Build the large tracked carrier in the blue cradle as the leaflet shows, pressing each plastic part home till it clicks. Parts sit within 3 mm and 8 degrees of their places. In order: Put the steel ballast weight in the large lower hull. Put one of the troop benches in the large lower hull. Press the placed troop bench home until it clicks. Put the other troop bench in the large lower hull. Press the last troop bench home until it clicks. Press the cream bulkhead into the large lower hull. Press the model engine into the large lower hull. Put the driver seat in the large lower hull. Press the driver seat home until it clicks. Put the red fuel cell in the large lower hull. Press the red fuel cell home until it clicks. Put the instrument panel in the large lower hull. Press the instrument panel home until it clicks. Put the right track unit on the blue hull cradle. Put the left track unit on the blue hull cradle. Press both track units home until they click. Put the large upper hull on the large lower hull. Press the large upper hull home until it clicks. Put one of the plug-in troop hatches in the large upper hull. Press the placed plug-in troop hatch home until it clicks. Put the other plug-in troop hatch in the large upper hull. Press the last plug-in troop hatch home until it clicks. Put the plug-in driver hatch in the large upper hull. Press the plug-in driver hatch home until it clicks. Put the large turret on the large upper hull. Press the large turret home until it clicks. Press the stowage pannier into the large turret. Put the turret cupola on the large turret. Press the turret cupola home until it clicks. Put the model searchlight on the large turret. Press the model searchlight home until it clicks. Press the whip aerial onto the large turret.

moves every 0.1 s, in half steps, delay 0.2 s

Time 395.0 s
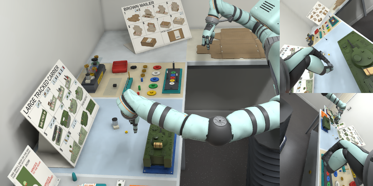C532 R563681642500600500436500423000t518537568i515540604m505536562e636674680 L477697509500600500516500401002t513471604i513451605m506463556e544665456

L583500495502528499500
L572502497501526497500
L557506499501522497500
L537510499501514497500
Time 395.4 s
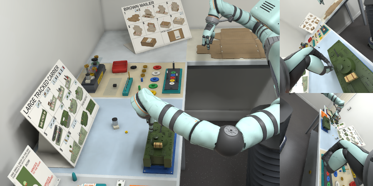C532 R563681642500600500436500423000t518537568i515540604m505536562e636674680 L493697508499600500498500400002t513471604i513451605m506463556e550667446

L520514498
L509510499500502500500
L503506498
hold
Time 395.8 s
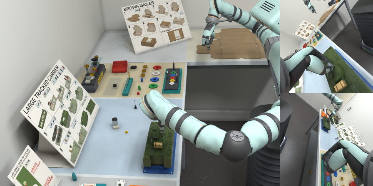C532 R563681642500600500436500423000t518537568i515540604m505536562e636674680 L502700508500600500487500401002t513471604i513451605m506463556e553668442

L502498499
hold
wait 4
L500498500501500497500
L498500501501500495500
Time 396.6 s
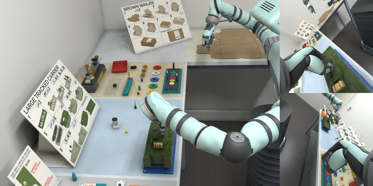C532 R563681642500600500436500423000t518537568i515540604m505536562e636674680 L502701508500600500487500401002t513471604i513451605m506463556e553669442

L498502504
L499504503501500497500
hold
hold
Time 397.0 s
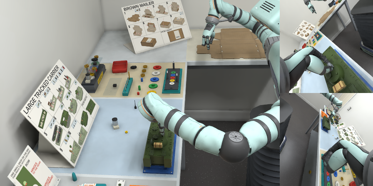C532 R563681642500600500436500423000t518537568i515540604m505536562e636674680 L501702509502600500487501401002t513471604i513451605m506463556e552669443

hold
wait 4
L502500499
L502502499
L502504499500498500500
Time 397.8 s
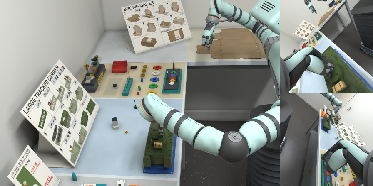C532 R563681642500600500436500423000t518537568i515540604m505536562e636674680 L501702509503600500487501401002t513471604i513451605m506463556e552669443

L502504499
L502502499
L502500499
hold
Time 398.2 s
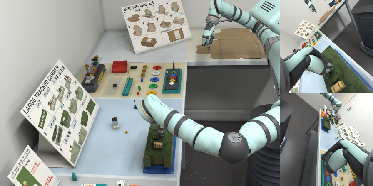C532 R563681642500600500436500423000t518537568i515540604m505536562e636674680 L501704509503600500487501401001t513471604i513451605m506463556e552670443

hold
hold
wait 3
Lt501495499i501505499m500500499
Lt500498500i500502500
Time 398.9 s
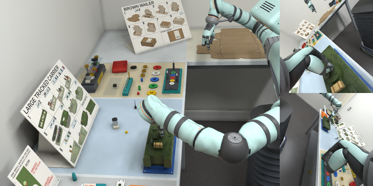C532 R563681642500600500436500423000t518537568i515540604m505536562e636674680 L501704509503600500487501401001t513471604i513451605m506463556e552670443

Lt500501500i500499500m500500501
Lt500501500m500500501
Lt500502500i500498500
Lt500502500i500497500
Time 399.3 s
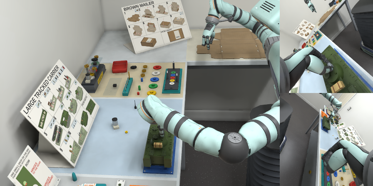C532 R563681642500600500436500423000t518537568i515540604m505536562e636674680 L501704509503600500487501401003t513472605i513450606m506463556e552670443

Lt500503500i499496500
Lm500500501
Lt500502500m500501503
Lm500501503
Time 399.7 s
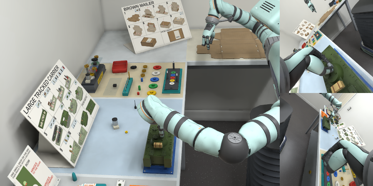C532 R563681642500600500436500423000t518537568i515540604m505536562e636674680 L501704509503600500487501401007t513474605i513447606m506463556e552670443

Lm500501503
Lm500500502
Lm500500502
hold
Lm500499502
L502494499
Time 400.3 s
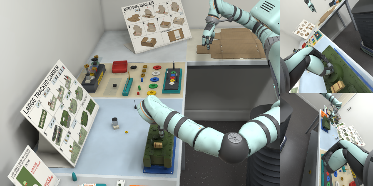C532 R563681642500600500436500423000t518537568i515540604m505536562e636674680 L501704509503600500487501401009t513476605i513445606m506464561e552670443

L502484499
L503474498
L503470498
L502470499
L502480499
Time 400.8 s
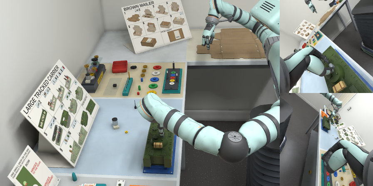C532 R563681642500600500436500423000t518537568i515540604m505536562e636674680 L501701509503600500488501401009t513476605i513445606m506463562e552669443

hold
hold
Li500499500
Lt512495500i500494501m499501504
Lt533481493i499470498m498492525
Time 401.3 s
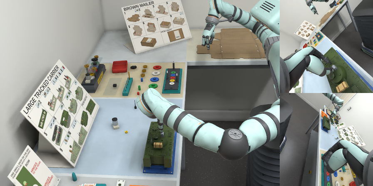C532 R563681642500600500436500423000t518537568i515540604m505536562e636674680 L501698509503600500487501401009t513476605i513445606m506463562e551667443

Lt541465480i506447486m496457542
Lt530453467i507448480m496419526
Lt504452462i507467481m500420501
Lt492468474i506486488
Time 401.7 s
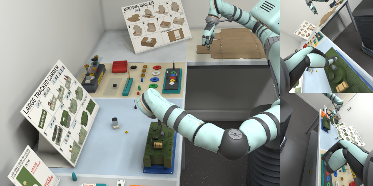C532 R563681642500600500436500423000t518537568i515540604m505536562e636674680 L501698509503600500487501401017t550454594i514405601m503443600e551667443

Lt493486488m502483488
Lt496498500i500502502m501499498
Lt498512508i494526516m499530514
Lt490524511i492556520m500571504
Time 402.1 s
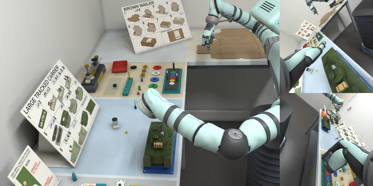C532 R563681642500600500436500423000t518537568i515540604m505536562e636674680 L501698509503600500487501401022t551415563i521385588m503376591e551667443

Lt480535506i495566512m502578475
Lt473537496i499547503m503554461
Lt479527494m502520469
Lt488515495
